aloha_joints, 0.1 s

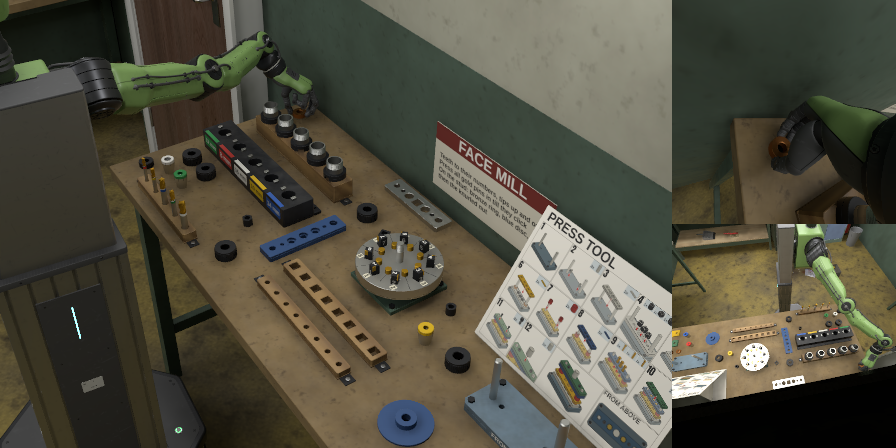R joints 43 55 25 -77 82, 354 -761 819, 0 0 -100, -56 -83 0, 31, tips 15 23 124, 24 69 126, 7 69 125, -10 41 57. Torso joints 647. Base. Camera -1534 107 2063, 70 -36 -62, -47 -89 -1
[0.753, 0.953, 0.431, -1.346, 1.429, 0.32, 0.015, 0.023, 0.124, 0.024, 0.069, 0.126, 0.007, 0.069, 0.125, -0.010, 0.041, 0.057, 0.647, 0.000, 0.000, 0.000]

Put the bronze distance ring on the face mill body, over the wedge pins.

[0.762, 0.976, 0.509, -1.455, 1.410, 0.17, 0.016, 0.037, 0.121, 0.023, 0.062, 0.124, 0.006, 0.062, 0.123, -0.010, 0.041, 0.057, 0.647, 0.000, 0.000, 0.000]
